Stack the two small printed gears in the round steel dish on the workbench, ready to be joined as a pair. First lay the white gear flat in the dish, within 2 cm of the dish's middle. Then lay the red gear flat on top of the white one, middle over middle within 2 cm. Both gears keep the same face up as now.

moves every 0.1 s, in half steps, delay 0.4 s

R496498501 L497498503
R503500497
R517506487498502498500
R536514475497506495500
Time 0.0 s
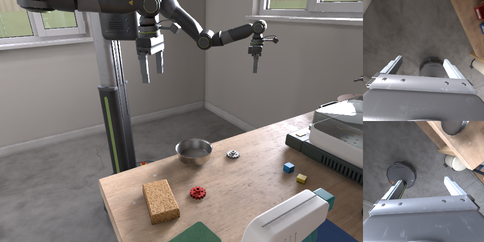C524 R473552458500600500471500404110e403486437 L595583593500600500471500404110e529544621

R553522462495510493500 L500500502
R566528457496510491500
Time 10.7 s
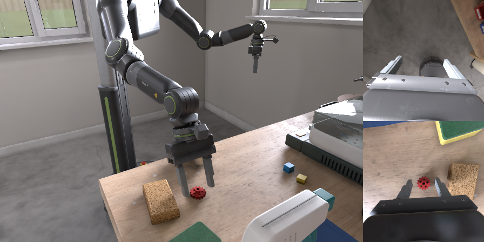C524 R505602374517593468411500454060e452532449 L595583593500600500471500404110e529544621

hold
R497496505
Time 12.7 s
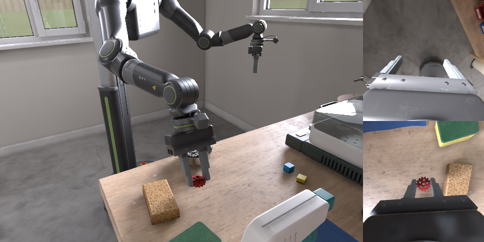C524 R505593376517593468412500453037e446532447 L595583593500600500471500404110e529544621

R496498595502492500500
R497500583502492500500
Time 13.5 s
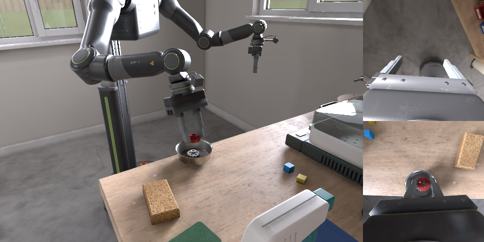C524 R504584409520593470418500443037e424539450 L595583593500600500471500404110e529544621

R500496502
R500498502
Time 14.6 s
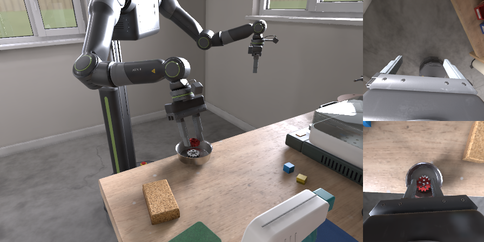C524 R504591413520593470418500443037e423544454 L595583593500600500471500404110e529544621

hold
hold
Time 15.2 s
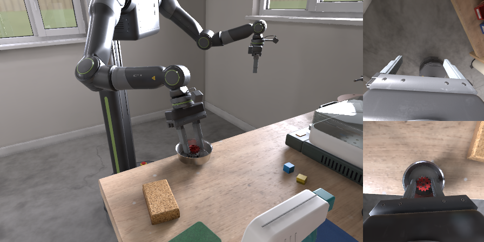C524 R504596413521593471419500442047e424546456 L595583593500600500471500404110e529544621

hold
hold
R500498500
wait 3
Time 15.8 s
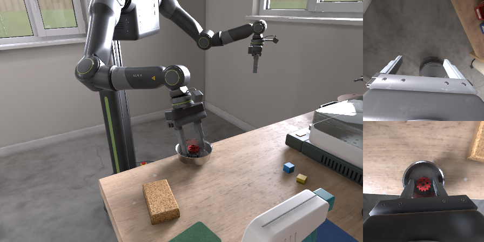C524 R504596413521593471419500442050e424546456 L595583593500600500471500404110e529544621

R499482504
R499464504
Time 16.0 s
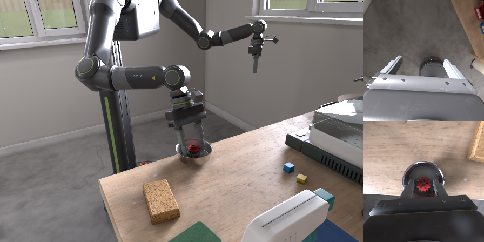C524 R504596413521593471419500442050e424546456 L595583593500600500471500404110e529544621

R497444503
R492428509
R480416526
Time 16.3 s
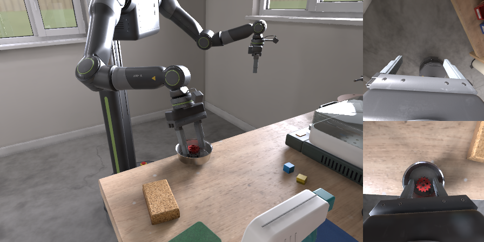C524 R504596413521593471419500442050e424546456 L595583593500600500471500404110e529544621

R468414542
R462426551
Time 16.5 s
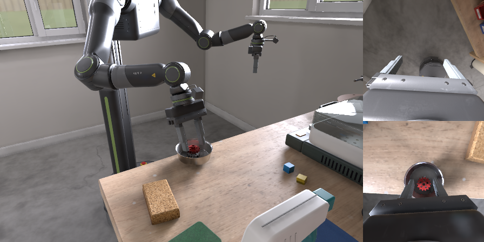C524 R504592413521593471418500442050e424545454 L595583593500600500471500404110e529544621

R462444553
R470464543
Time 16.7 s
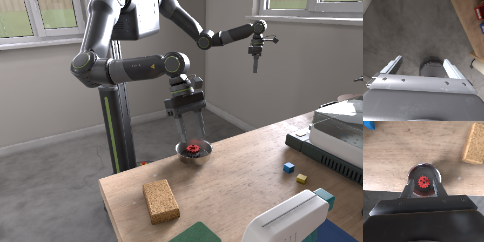C524 R504585414521593470419500442050e422541451 L595583593500600500471500404110e529544621

R480478528
R489488514
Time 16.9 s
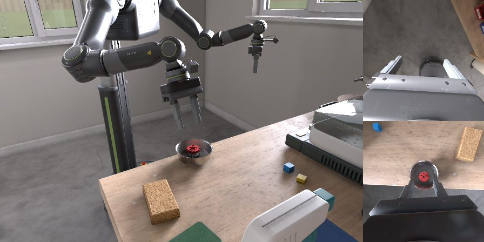C524 R501575418521593470419500442050e417534448 L595583593500600500471500404110e529544621

hold
hold
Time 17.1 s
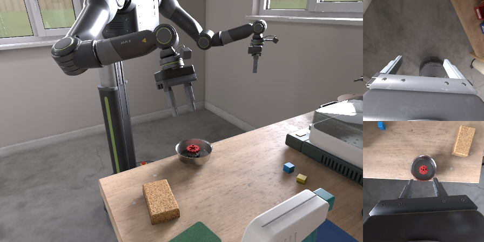C524 R497569424521593470419500442050e413529445 L595583593500600500471500404110e529544621

hold
hold
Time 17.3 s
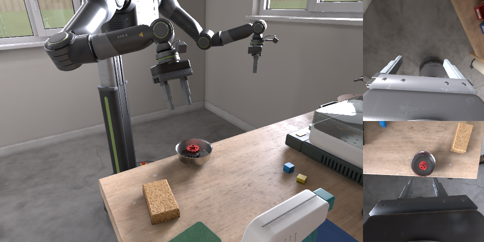C524 R494566427521593470419500442050e410525444 L595583593500600500471500404110e529544621

hold
hold
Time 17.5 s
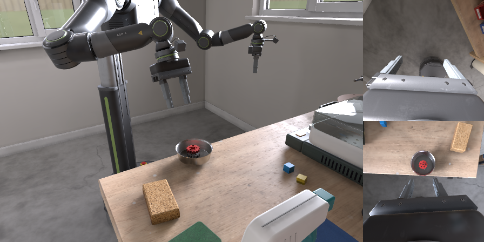C524 R494566427521593470419500442050e410525444 L595583593500600500471500404110e529544621

hold
hold
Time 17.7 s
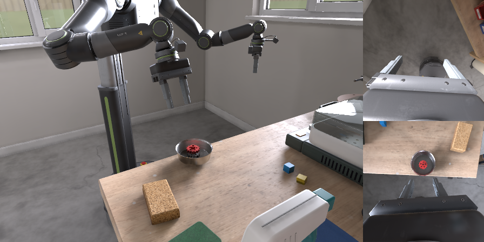C524 R494566427521593471419500442050e410525444 L595583593500600500471500404110e529544621

hold
hold
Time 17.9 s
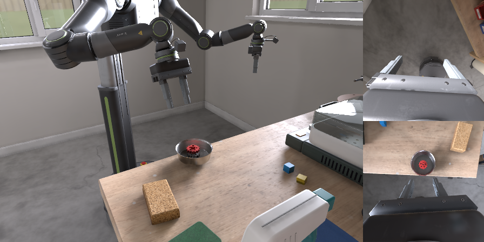C524 R494566427521593471419500442050e410525444 L595583593500600500471500404110e529544621

hold
hold
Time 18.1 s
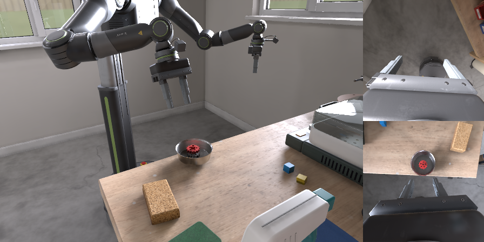C524 R494566427521593471419500442050e410525444 L595583593500600500471500404110e529544621

hold
hold
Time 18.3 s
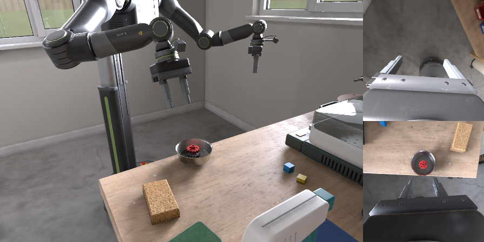C524 R494566427521593471419500442050e410525444 L595583593500600500471500404110e529544621

done
